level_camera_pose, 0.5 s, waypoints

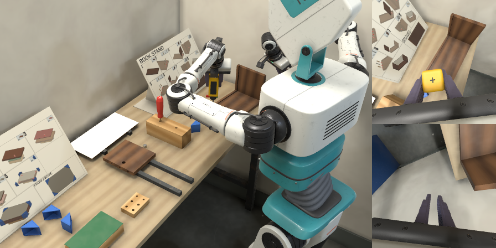R 465 993 1688, 45 87 21, -43 0 90, 19. L 121 934 1568, 4 87 50, 100 0 -7, 42. Base. Camera 1947, 0 59 81, 100 0 0
R616748672545587521457500590019 L530733642504587550600500493042 B500500500

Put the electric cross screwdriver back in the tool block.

L530735642504587550600500493032
